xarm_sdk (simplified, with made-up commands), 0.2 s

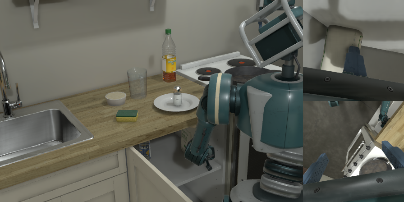R 351 27 777, 0 0 -100, 0 100 0, 110. L 555 383 53, 75 46 -48, -52 85 0, 0. Camera -1154 118 1108, 88 25 -40, 26 -97 -5
right.set_servo_cartesian([351.3, 26.9, 776.9, 179.9, 0.0, 180.0])
right.set_gripper_position(850)
left.set_servo_cartesian([554.7, 382.9, 52.9, 180.0, 61.3, -148.6])
left.set_gripper_position(0)

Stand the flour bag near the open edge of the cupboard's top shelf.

right.set_servo_cartesian([351.4, 27.1, 776.9, 179.9, 0.0, 180.0])
left.set_servo_cartesian([553.9, 396.6, 51.9, 180.1, 61.3, -149.0])
